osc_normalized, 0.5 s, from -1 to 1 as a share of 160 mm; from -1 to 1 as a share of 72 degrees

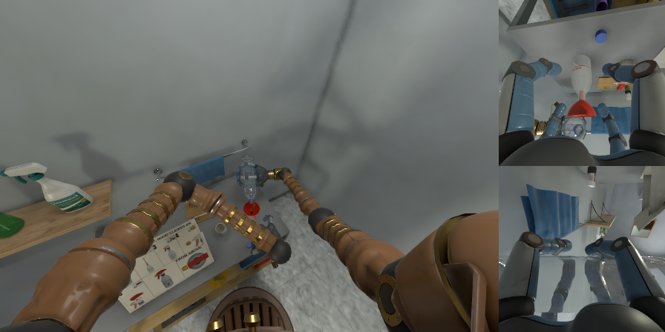R 751 -36 257, 6 100 0, -73 5 68, 40, tips 0 -39 175, 25 -2 173, -2 21 173, -33 0 173. L 439 -110 177, 58 12 -81, -70 58 -42, 109, tips 0 64 178, 64 0 178, 0 -64 178, -64 0 179. Base. Camera 117 -13 1037, 67 -9 -74, -14 -99 0

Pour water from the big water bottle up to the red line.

[-0.003, 0.002, 0.053, -0.002, -0.038, 0.000, 0.80, 0.000, 0.026, -0.001, -0.030, 0.001, -0.006, 0.002, -0.030, -0.007, 0.018, -0.004, 0.001, 0.000, 0.000, 0.000, 0.000, 0.000, 0.000, -0.11, 0.000, 0.000, 0.000, 0.000, 0.000, 0.000, 0.000, 0.000, 0.000, 0.000, 0.000, 0.000, 0.000, 0.000, 0.000]
